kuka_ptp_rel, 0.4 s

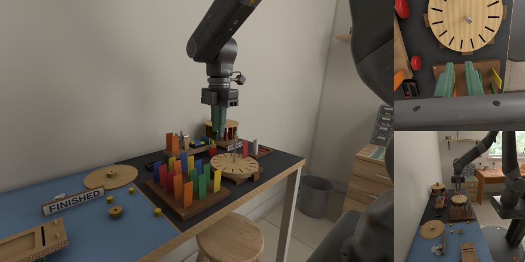R joints 2 32 93 -1 55 88, 509 -80 957, 0 -1 -100, -100 -1 0, 16. Torso joints 458. Base. Camera 93 339 1117, 75 -60 -28, -63 -78 0

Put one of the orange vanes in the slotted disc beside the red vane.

PTP_REL {A1 -12.13, A2 2.01, A3 -0.77, A4 0.35, A5 -1.39, A6 11.96}
GRIP(18.8)
